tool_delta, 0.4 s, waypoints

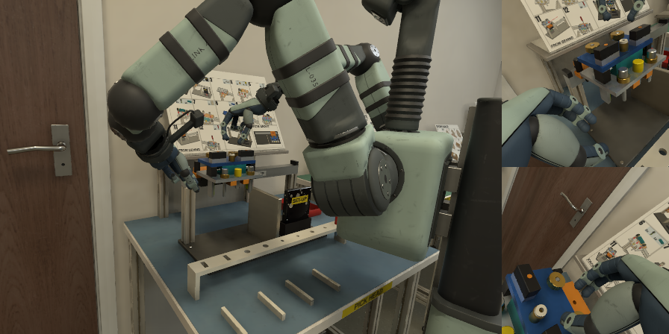R -41 83 741, -24 96 -13, -89 -16 42, 29, tips 13 19 104, 20 60 105, 6 60 105, -9 34 55. L -111 166 574, 53 82 21, 38 -1 -93, 24, tips 12 -21 104, 19 -58 105, 5 -58 105, -8 -34 55. Base. Camera 401, 1 21 98, 100 -5 0

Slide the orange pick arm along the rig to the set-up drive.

R513544512515496451499t500500500i500500500m500500500r500500500 L500500500t500500500i500500500m501500500 B500500500
